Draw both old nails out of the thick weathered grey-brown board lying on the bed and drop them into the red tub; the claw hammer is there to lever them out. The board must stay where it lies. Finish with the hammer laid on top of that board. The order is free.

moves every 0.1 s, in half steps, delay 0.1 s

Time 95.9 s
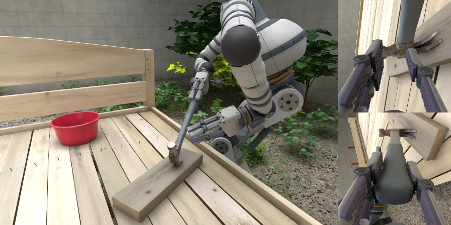C519 R523559460468541414514591538032e546534577 L518572403410542492538587532011e537497378

L478500412494506466500
L464510414492506465500
L457516415492506465500
L455518417494506466500
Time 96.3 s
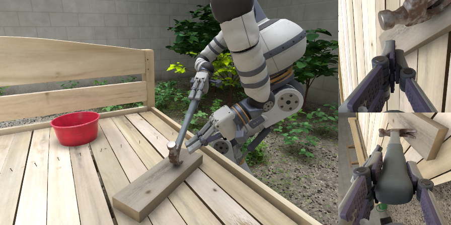C519 R523559460468541414514591538032e546534577 L511574385422562494559576526000e531477378

L451520421494506466500
L443520429494506466500
L430522448492504469500e485470511
L417526464494504472500
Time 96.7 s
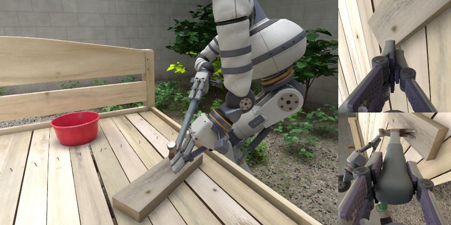C519 R524559460468541414514591538032e546534577 L499579371438578494576562520000e529467381

L410528477495504474500
L413530480494504476500
L428536486496502481500
L448544491499502487500
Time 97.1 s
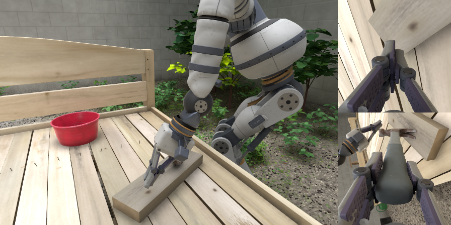C519 R524559460468541414514591538032e546534577 L481586366451587493586549516000e528471380

L474548496498502493500
L492546499
L502540501
L502530501
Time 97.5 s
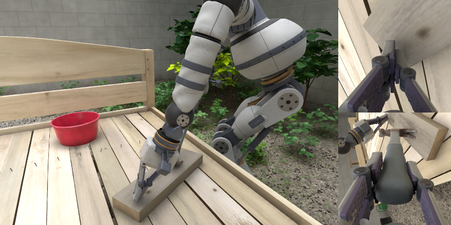C519 R524559460468541414514591538032e546534577 L477595366454588493587547515000e528481379

L501522498
L501520496
L501522496
hold
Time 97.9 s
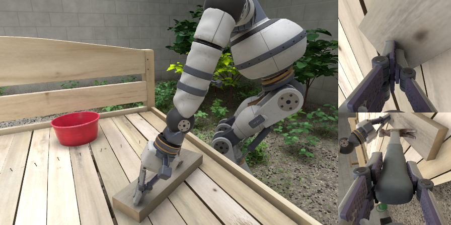C519 R524559460468541414514591538032e546534577 L477596366453588493587547514000e528483379

hold
R502510505498500499500
R503518510496500500500
R505526515493500502500
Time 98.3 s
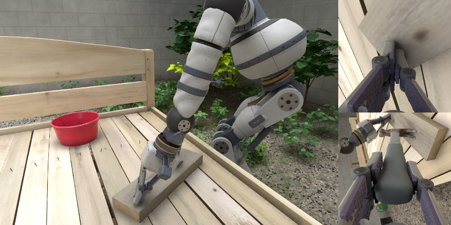C519 R524560461468538413513592536032e548535578 L477596366453588493587547514000e528483379

R506532517493502502500
R510538519490502503500
R510546523488502504500
R511554528485502505500
